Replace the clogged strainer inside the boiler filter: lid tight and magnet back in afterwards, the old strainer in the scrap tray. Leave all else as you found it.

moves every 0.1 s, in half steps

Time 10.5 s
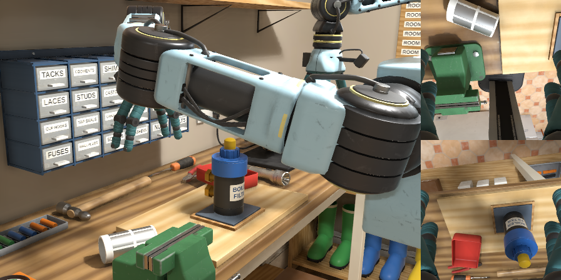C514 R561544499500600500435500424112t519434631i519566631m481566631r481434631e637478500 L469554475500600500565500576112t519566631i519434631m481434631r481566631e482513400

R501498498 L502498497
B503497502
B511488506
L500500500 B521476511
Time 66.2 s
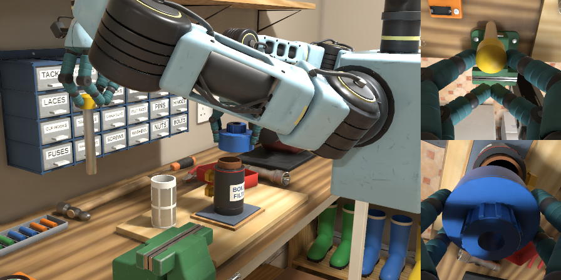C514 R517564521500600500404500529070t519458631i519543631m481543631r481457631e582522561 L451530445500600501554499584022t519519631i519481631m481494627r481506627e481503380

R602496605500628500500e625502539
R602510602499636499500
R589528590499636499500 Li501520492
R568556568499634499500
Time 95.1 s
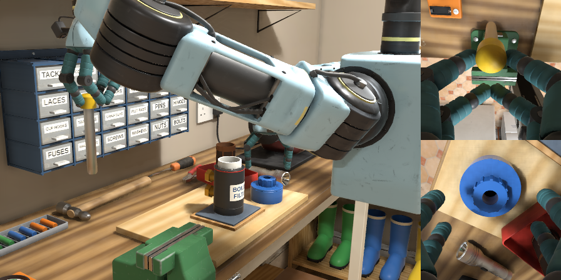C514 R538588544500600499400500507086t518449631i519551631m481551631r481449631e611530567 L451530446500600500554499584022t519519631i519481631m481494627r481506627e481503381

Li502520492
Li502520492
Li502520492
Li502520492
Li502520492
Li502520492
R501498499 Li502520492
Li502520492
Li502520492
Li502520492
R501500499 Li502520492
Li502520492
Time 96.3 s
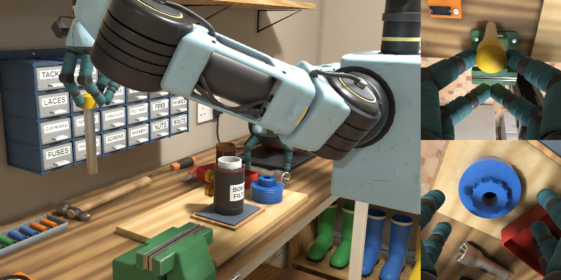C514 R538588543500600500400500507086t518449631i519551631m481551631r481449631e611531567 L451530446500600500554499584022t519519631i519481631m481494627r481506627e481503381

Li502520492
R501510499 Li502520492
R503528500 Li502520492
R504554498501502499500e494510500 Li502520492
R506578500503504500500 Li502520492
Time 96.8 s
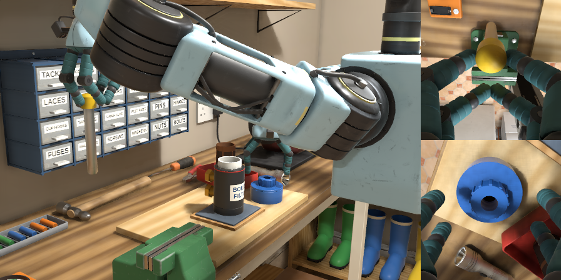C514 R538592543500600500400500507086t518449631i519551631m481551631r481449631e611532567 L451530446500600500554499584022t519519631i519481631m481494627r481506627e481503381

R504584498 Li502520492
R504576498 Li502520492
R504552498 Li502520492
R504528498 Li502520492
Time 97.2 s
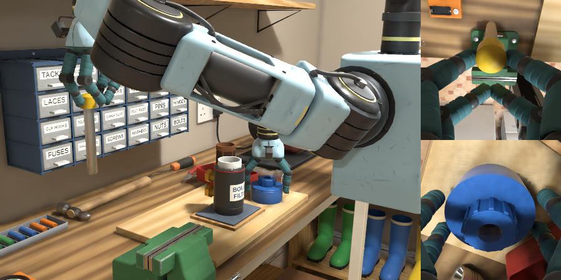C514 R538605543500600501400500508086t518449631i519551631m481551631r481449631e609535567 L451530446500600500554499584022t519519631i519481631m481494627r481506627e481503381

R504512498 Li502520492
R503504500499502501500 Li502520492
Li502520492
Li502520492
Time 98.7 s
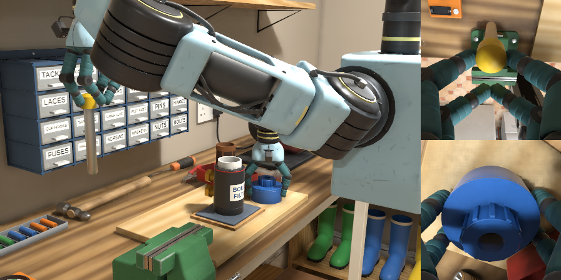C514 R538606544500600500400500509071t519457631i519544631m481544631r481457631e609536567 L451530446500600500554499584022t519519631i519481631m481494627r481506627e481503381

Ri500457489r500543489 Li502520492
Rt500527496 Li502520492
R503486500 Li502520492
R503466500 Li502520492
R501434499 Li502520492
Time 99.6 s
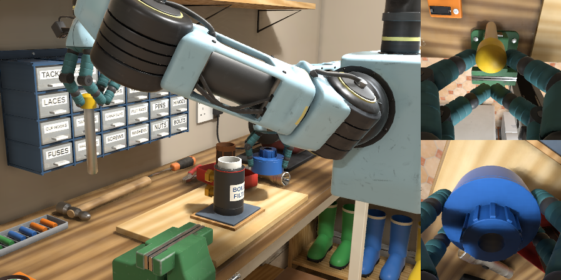C514 R538583543499600500400499508070t519458631i519544631m481544631r481457631e611530567 L451530446500600500554499584022t519519631i519481631m481494627r481506627e481503381

R491362486500498500500e474450498 Li502520492
R477386469 Li502520492
R458414449 Li502520492
R436446428500498497500 Li502520492
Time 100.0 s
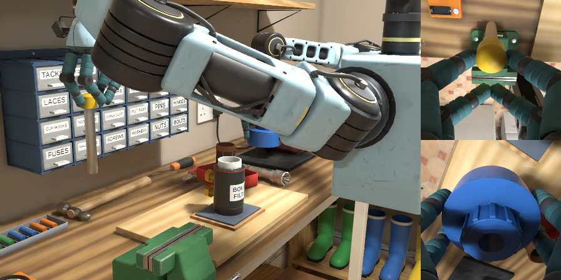C514 R533566538499600500400499507070t519458631i519544631m481544631r481457631e606523567 L451530446500600500554500584022t519519631i519481631m481494627r481506627e481504381

R416472406 Li502520492
R407488395500496500500 Li502520492
R404496392 Li502520492
R420510407 Li502520492
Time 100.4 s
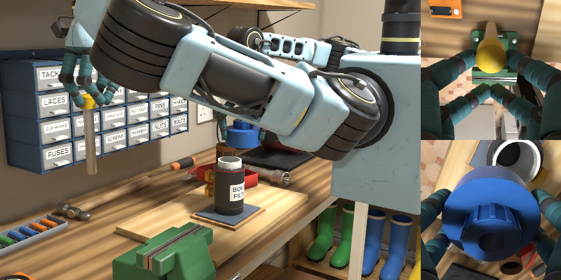C514 R518563523501600501400501506070t520458631i519544631m481544631r481457631e585520562 L451530446500600500554500584022t519519631i519481631m481494627r481506627e481504381

R443532432 Li502520492
R468550458 Li502520492
R487558482e484516493 Li502520492
R497546494e497512500 Li502520492
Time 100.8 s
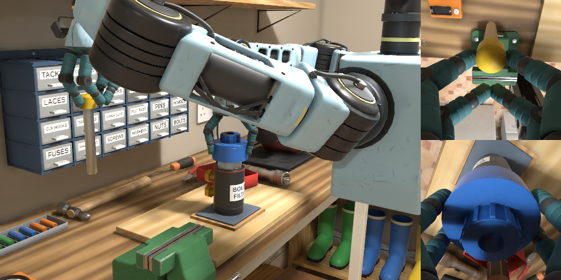C514 R512571516501600501400501506070t520458631i519544631m481544631r481457631e575522558 L451530445500600501554499584022t519519631i519481631m481494627r481506627e481504381

R503528500e501506501 Li502520492
R503510500499498501500e501504501 Li502520492
Re501504501 Li502520492
R503500500 Li502520492
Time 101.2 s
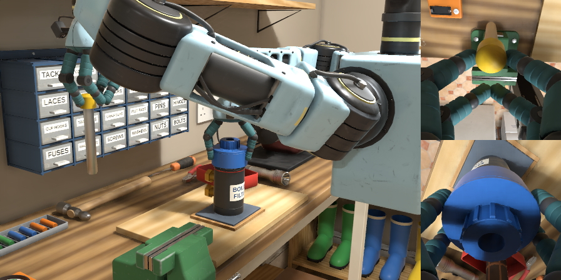C514 R512573516500600500400500505070t520458631i519544631m481544631r481457631e576522558 L451530445500600501554499584022t519519631i519481631m481494627r481506627e481503381

Rt499527496i501457489m501457489r501543489 Li502520492
Ri501457489m501457489r501543489 Li502520492
Ri501457489m501457489r501542489 Li502520492
R504502501i501457489m501457489r501542489 Li502520492
R504504501i501457489m501457489r501542489 Li502520492
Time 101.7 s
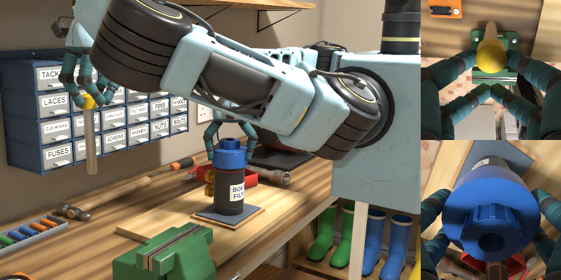C514 R512574516500600500400500505070t519458631i519544631m481544631r481457631e576523558 L451530445500600501554499584022t519519631i519481631m481494627r481506627e481503381

R504508501i502457489m502457489r502542489 Li502520492
R503510500i502457489m502457489r502542489 Li502520492
R503512500i502457489m502457489r502542489 Li502520492
R503512500i502457489m502457489r502542489 Li502520492
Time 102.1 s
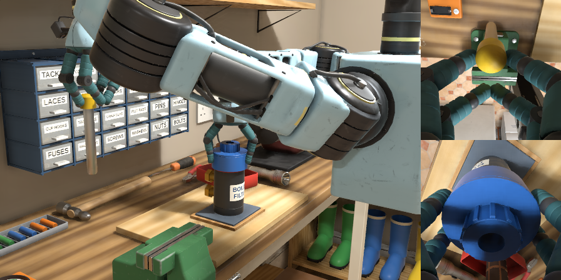C514 R512576516500600500400500505070t519458631i519544631m481544631r481457631e576523558 L451530445500600501554499584022t519519631i519481631m481494627r481506627e481503381

R503512500i502457489m502457489r502542489 Li502520492
Ri502457489m502457489r502542489 Li502520492
Ri502457489m502457489r502542489 Li502520492
Ri502457489m502457489r502543489 Li502520492
Ri502457489m502457489r502542489 Li502520492
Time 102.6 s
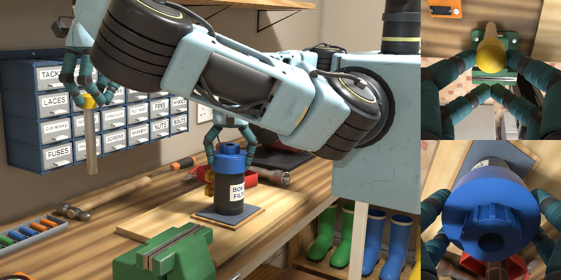C514 R512577516500600500400500505070t519458631i519544631m481544631r481457631e576524558 L451530445500600501554499584022t519519631i519481631m481494627r481506627e481503381

Ri502457489m502457489r502542489 Li502520492
Ri502457489m502457489r502542489 Li502520492
R504502501500508500500i502457489m502457489r502542489 Li502520492
R504502501500520500500i502457489m502457489r502542489 Li502520492
R504502501500542500500i502457489m502457489r502542489 Li502520492
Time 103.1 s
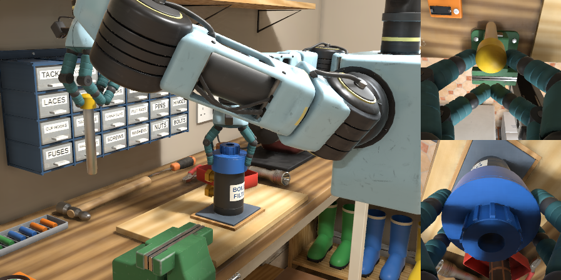C514 R512577516500600500401500511070t519458631i519544631m481544631r481457631e576524558 L451530445500600501554499584022t519519631i519481631m481494627r481506627e481503381

R503502500500566500500i502457489m502457489r502542489 Li502520492
R503502500500594500500i502457489m502457489r502542489 Li502520492
R504502501499622501500i502457489m502457489r502542489 Li502520492
R504502501499640501500i502457489m502457489r502542489 Li502520492
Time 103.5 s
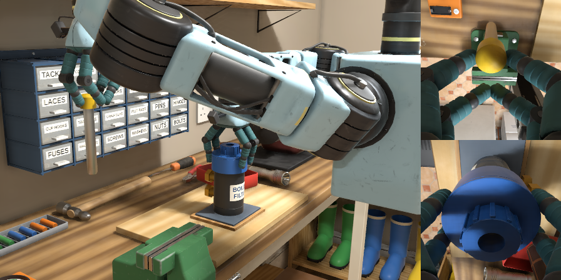C514 R512577516500600501420500560070t519458631i519544631m481544631r481457631e576524558 L451530445500600501554499584022t519519631i519481631m481494627r481506627e481503381

R504502501499650501500i502457489m503457489r502542489 Li502520492
R504502501500654500500i503457489m503457489r503542489e499494499 Li502520492
R504502501500654500500i503457489m503457489r503542489 Li502520492
R504502501500656500500i503457489m503457489r503542489 Li502520492
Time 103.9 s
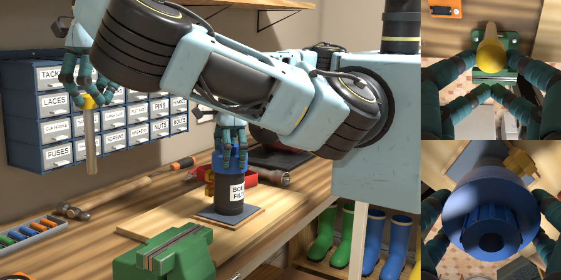C514 R512577516500600500492500600070t519458631i519544631m481544631r481457631e576523558 L451530445500600501554499584022t519519631i519481631m481494627r481506627e481503381

R504502501499656501500t498527496i503457489m503457489r503542489 Li502520492
R504502501499656501500i503457489m503457489r503542489 Li502520492
R506502500500654500500i503457489m503457489r503542489 Li502520492
R506502500500654500500i503457489m503457489r503542489e497492497 Li502520492
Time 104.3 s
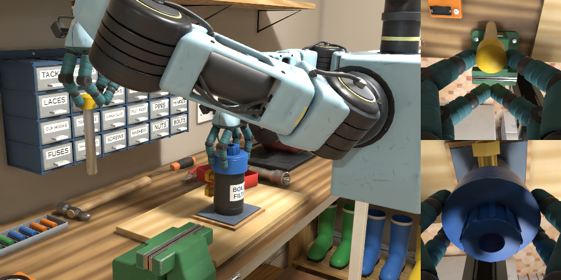C514 R512577516500600500563500577070t519457631i519544631m481544631r481457631e576523558 L451530445500600501554499584022t519519631i519481631m481494627r481506627e481503381

R506502500500654500500i503457489m503457489r503542489 Li502520492
R506502500501654501500i503457489m503457489r503542489 Li502520492
R506502500501656501500i503457489m503457489r503542489 Li502520492
R506502500500656500500i503457489m503457489r503542489 Li502520492
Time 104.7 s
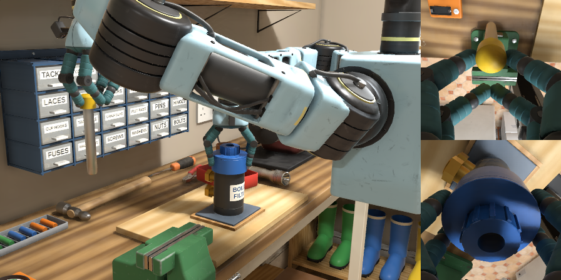C514 R512577516500600500600500491070t519457631i519543631m481544631r481457631e576522558 L451530445500600501554499584022t519519631i519481631m481494627r481506627e481503381

R504502498500654500500i503457489m503457489r503542489 Li502520492
R504502498500654500500i503457489m503458489r503542489e497492497 Li502520492
R504502498501654501500i503457489m503457489r503542489 Li502520492
R504502498501656501500i503457489m503457489r503542489 Li502520492
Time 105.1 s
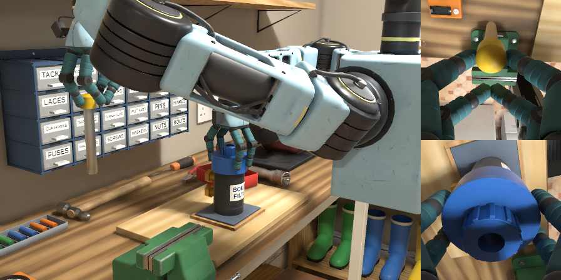C514 R512577516500600500558500419070t519457631i519543631m481544631r481457631e576520558 L451530446500600500554499584022t519519631i519481631m481494627r481506627e481503381

R504502498500654500500i503457489m503458489r503542489 Li502520492
R504502498500624500500i503457489m503458489r503542489 Li502520492
R504502498500578500500i503457489m503458489r503542489 Li502520492
Ri503457489m503458489r503542489 Li502520492
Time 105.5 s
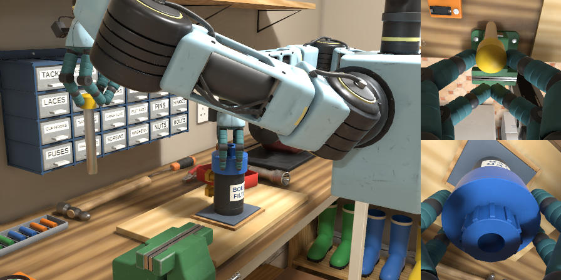C514 R512577516500600500499500400070t519457631i519543631m481544631r481457631e576520558 L451530446500600501554499584022t519519631i519481631m481494627r481506627e481503381

Ri503457489m503458489r503542489 Li502520492
Ri503457489m503458489r503542489 Li502520492
Ri503457489m503458489r503542489 Li502520492
R503498500i503457489m503458489r503542489 Li502520492
Ri503457489m503458489r503542489 Li502520492
Ri503457489m503458489r503542489 Li502520492
Ri503457489m503458489r503542489 Li502520492
Rt499522498i503465493m503465493r503535493 Li502520492
R503500500500498500500t500508500i501486499m501486499r501514499 Li502520492
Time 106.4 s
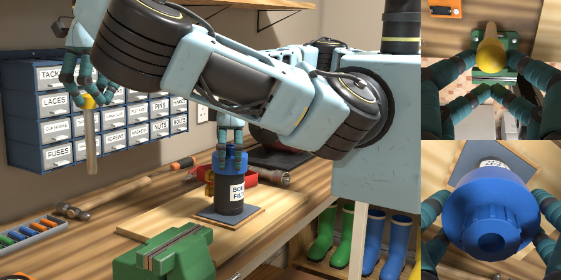C514 R512577516500600500496500400070t519457631i519544631m481544631r481457631e576520558 L451530445500600501554499584022t519519631i519481631m481494627r481506627e481503381

R503502500500496500500t500499500i500501500m500501500r500499500 Li502520492
R503502500500486500500t500497500i500503500m500503500r500497500 Li502520492
R504502498500472500500t500495500i500505500m500505500r500495500 Li502520492
R503502500500438500500t500493500i500507500m500507500r500494500 Li502520492
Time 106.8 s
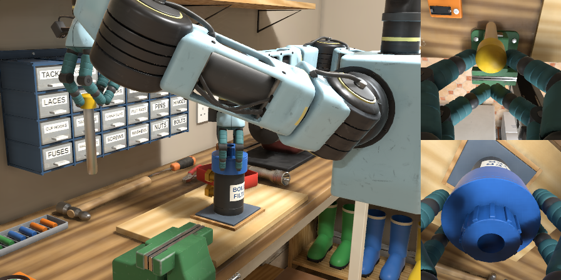C514 R512577516500600500500500400076t519455631i519546631m481546631r481454631e576520558 L451530445500600501554499584022t519519631i519481631m481494627r481506627e481503381

R503500500500400500500t499493500i500505500r500494500 Li502520492
R503498500501372501500t500497500i500502500m500502500r500498500 Li502520492
R503498500501358501500 Li502520492
R503500500500354500500t500502500 Li502520492
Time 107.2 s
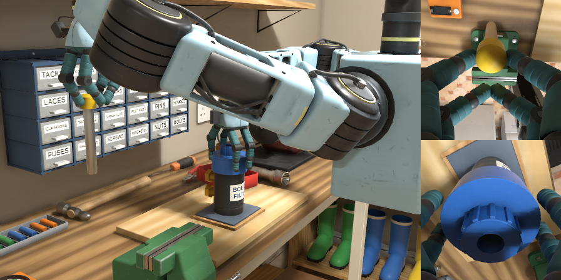C514 R512577516500600500552500415087t519448631i519551631m481552631r481449631e576521558 L451530445500600501554499584022t519519631i519481631m481494627r481506627e481503381

R503500500500352500500m500499500 Li502520492
R503500500500352500500 Li502520492
R504500501500352500500e500500500 Li502520492
R504498501500352500500 Li502520492
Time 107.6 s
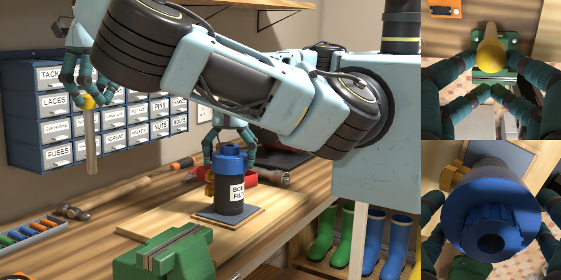C514 R512578516500600500598500481085t519450631i519551631m481551631r481449631e576523558 L451530445500600501554499584022t519519631i519481631m481494627r481506627e481503381

R504498501500352500500 Li502520492
R504498498500352500500 Li502520492
R504500498500352500500 Li502520492
R503500500499352501500 Li502520492
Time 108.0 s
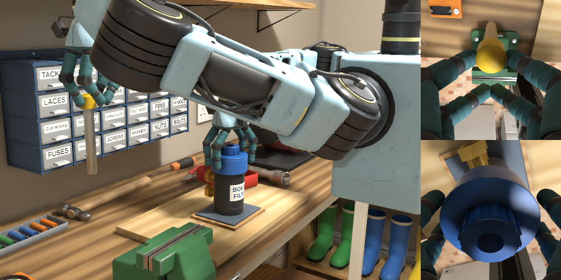C514 R512578516501600500574499568085t519450631i519551631m481551631r481449631e576523558 L451530445500600501554499584022t519519631i519481631m481494627r481506627e481503381

R503500500499352501500 Lt499486495i502520492
R503498500499352501500 Li502520492
R503498500500352500500 Li502520492
R503498500500352500500e500498500 Li502520492
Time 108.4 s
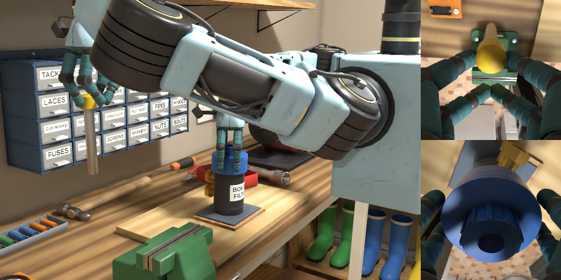C514 R512577516500600500499500600085t519450631i519551631m481551631r481449631e576524558 L451530445500600501554499584021t518519631i519481631m481494627r481506627e481503381

R503500500500352500500 Li502520492
R504500501500352500500 Li502520492
R504500501500352500500 Li502520492
R504498501500352500500 Li502520492
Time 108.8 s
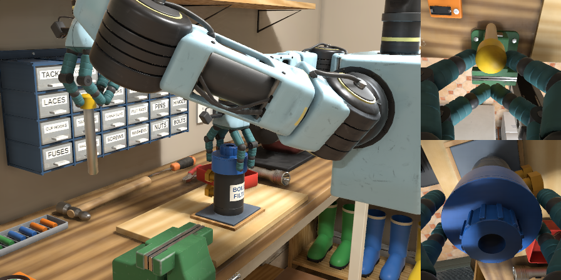C514 R512578516500600500426500567085t519450631i519551631m481551631r481449631e576524558 L451530445500600501554499584021t518519631i519481631m481494627r481506627e481503381

R503498500500358500500 Li501520492
R503498500500394500500 Li501520492
R503500500500438500500
hold
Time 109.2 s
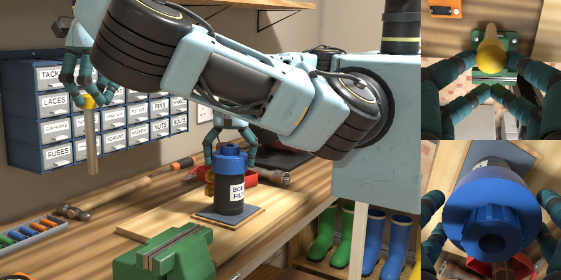C514 R512577516500600500400500508085t519450631i519551631m481551631r481449631e576525558 L451530445500600501554499584021t518519631i519481631m481494627r481506627e481503381

hold
hold
hold
R503498500500502500500t500506500i500495500m500495500r500505500
R503498500500506500500
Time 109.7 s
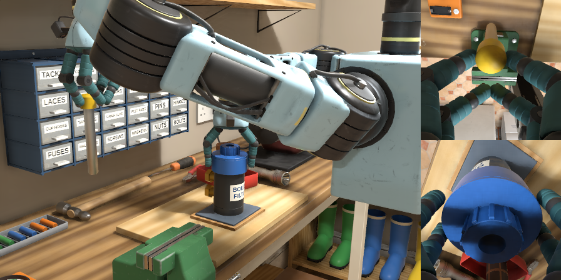C514 R512578516500600500400500505083t519451631i519550631m481550631r481450631e576525558 L451530445500600501554499584021t518519631i519481631m481494627r481506627e481503381

R503498500500516500500t500506500m500495500r500505500
R503500500500532500500t500506500i500495500m500495500r500505500
R503500500499568501500t500501500i500495500m500495500r500505500
R503500500500604503500i500501500m500499500r500505500
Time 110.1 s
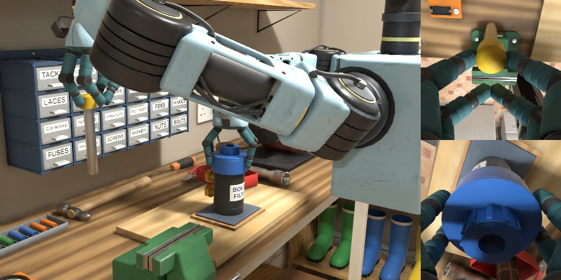C514 R512578516500600500402500522074t519456631i519546631m481546631r481455631e576525558 L451530445500600501554499584021t518519631i519481631m481494627r481506627e481503381

R503500500501630501500t500507500i500492500m500491500r500508500e499490499
R504500501500642500500t500519499i500475498m500474498r500525498
R504500501500646500500t500529496i500458492m500458492r500540492
R503500503499648501500t500530494i500455489m500455489r500543489
